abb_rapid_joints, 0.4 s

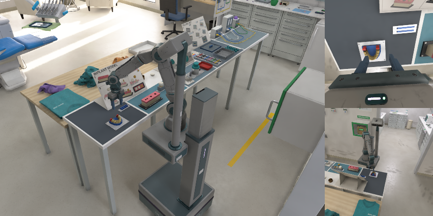R joints -25 13 12 117 -4 50 33, 399 237 125, 0 0 -100, 9 -100 0, 60. Torso joints 502. Base. Camera -815 1036 1179, 56 -57 -60, -70 -71 3
MoveAbsJ [-24.5,13.0,11.9,117.2,-3.6,50.2,33.3], vmax, fine, tool0;
g_MoveTo 59.7;
Set_torso [501.8];
Set_base [0.0,0.0,0.0];

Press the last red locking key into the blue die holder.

MoveAbsJ [-23.8,7.0,12.2,116.8,-1.9,56.7,31.8], vmax, fine, tool0;
